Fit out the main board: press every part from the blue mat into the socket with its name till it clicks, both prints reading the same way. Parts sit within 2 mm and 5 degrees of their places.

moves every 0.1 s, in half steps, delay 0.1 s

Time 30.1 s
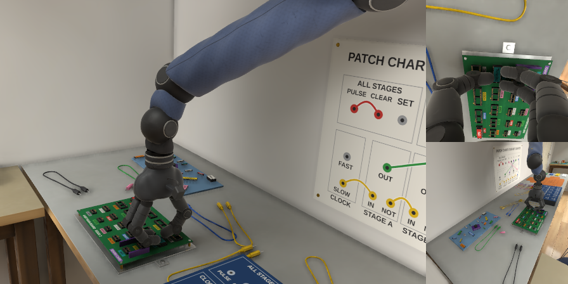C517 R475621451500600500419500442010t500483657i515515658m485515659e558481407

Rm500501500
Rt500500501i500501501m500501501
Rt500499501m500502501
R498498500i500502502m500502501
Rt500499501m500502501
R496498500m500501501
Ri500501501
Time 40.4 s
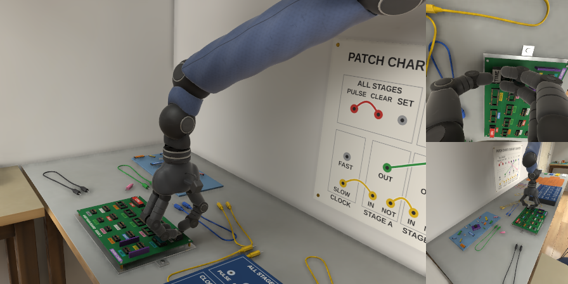C517 R484620456500600500419500441013t500481656i515516658m485516658e560482400

Rm500501500
Rt500499501i500502501m500503501e504508488
R498492500t500498502i500503502m500503502
R498486502m500503502
R497480516500496500500t500499502
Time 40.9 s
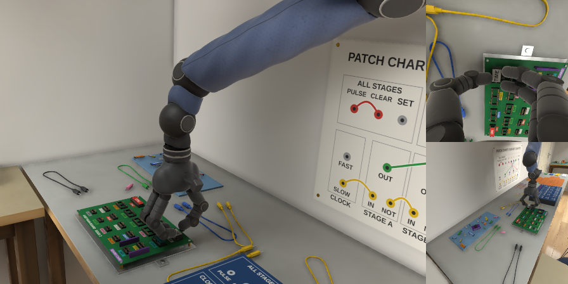C517 R484619456500600500419500441016t500479657i515518659m485518659e560483399

R497482534500490500500t500500501i500501501m500501501
R500482564500482500500t500503500i500499500m500499500
R501482590500474500500t500502501i500499501m500499501
R500484608500472500500t500504499i500498499m500498499e479492577
R500488610500470500500t500506497i500495498m500495498e477492579
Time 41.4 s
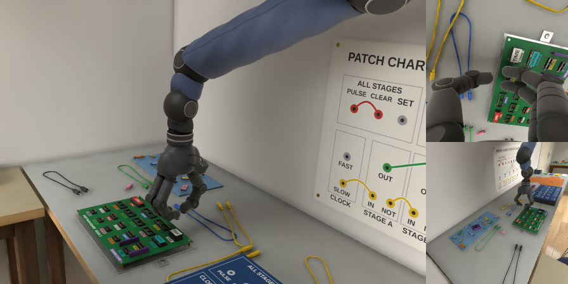C517 R484614473500600500429500429015t500481658i515519660m485519660e558482407

R502490610500470500500t500499500i500499500m500499500e477494573
R502494608502470498500m500501501e473498573
R502498610502470498500e471500573
R500502610502470500500e465502577
R500504610502470500500
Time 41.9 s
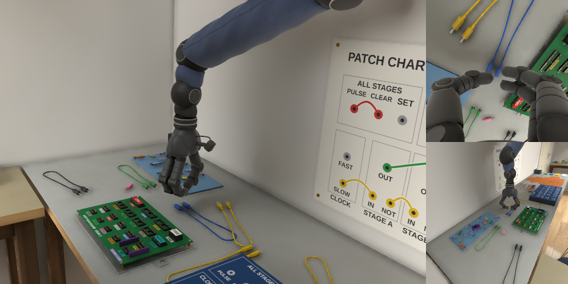C517 R485614503500600499452499412014t500481658i515517660m485518660e551480429

R502506610502470498500
R502510610502470498500
R500512608502470498500e451508576
R502516606502472498500e447506576
R503518598502474498500e448506570
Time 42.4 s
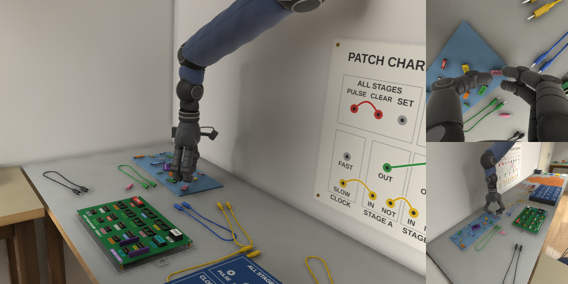C517 R485617533500600499479499402014t500480658i515517660m485518660e539481451

R499520574502480500500
R498518548502486500500
R501510520
R500500504
hold
